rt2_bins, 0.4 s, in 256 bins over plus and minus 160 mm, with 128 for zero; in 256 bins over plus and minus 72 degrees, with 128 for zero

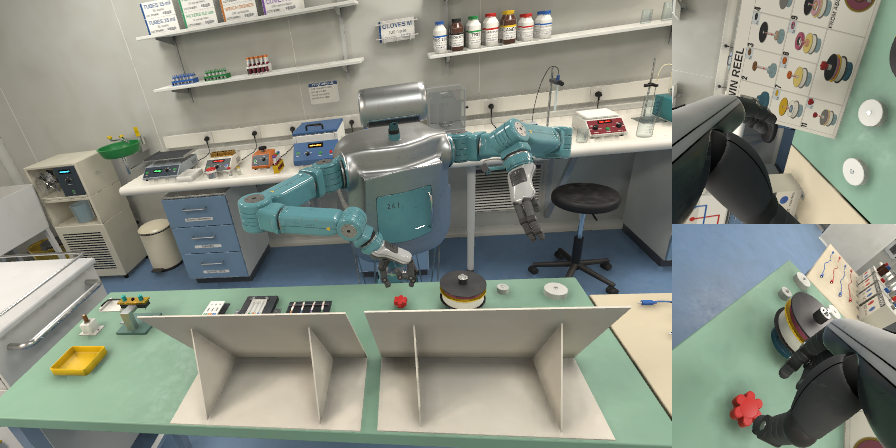R 466 -152 79, 0 0 -100, 39 92 0, 30, tips 15 15 124, 15 78 125, 6 44 74. L 602 149 243, 30 36 -88, -78 63 0, 96, tips 16 26 115, 22 -120 115, 4 -120 117. Base. Camera 1305 -445 715, -88 15 -44, 24 96 -14

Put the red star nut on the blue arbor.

0 128 127 90 128 128 119 174 128 128 128 128 128 128 128 128 128 128 128 128 128 128 128 0 128 128 128 128 128 128 128 128 128 128 128 128
